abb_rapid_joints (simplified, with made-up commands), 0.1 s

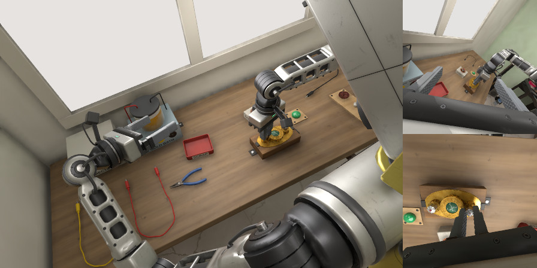R joints 84 23 -94 102 -96 85 -111, 403 -40 75, 0 1 -100, -19 98 1, 15. L joints 27 43 11 98 -67 87 -27, 457 262 288, 30 -93 -21, -87 -36 34, 110. Torso joints 387. Base. Camera 4 308 737, 61 -20 -77, -49 -86 -16
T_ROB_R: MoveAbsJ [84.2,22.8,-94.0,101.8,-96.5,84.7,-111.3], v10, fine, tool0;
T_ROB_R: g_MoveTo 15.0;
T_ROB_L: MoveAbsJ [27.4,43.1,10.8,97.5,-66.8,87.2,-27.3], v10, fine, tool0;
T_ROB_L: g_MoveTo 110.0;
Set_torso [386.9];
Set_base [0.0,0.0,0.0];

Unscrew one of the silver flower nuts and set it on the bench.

T_ROB_R: MoveAbsJ [85.1,22.4,-95.0,101.6,-96.0,84.4,-140.5], v40, fine, tool0;
T_ROB_R: g_MoveTo 0.0;
Set_base [-0.1,0.0,0.0];
